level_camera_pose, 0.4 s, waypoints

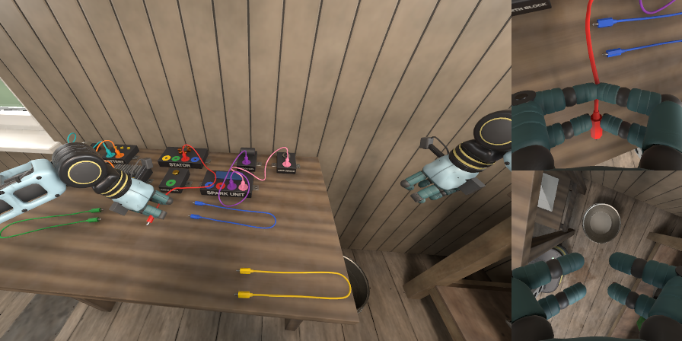R 413 380 320, -5 98 17, 97 0 26, 22, tips 19 -19 109, 19 19 109, -19 19 109, -19 -19 109. L -258 434 313, 27 94 22, 92 -18 -35, 0, tips 19 5 107, 19 -5 107, -19 -11 106, -19 11 107. Base. Camera 528, 0 68 74, 100 0 0
R603595330495598517597500526022t500500500i500500500m500500500r500500500 L436609328527594522592482465000t500500500i500500500m500500500r500500500 B500500500

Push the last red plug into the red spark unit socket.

L453600345564562545568481429000t500485485i500521478m500521480r500479480
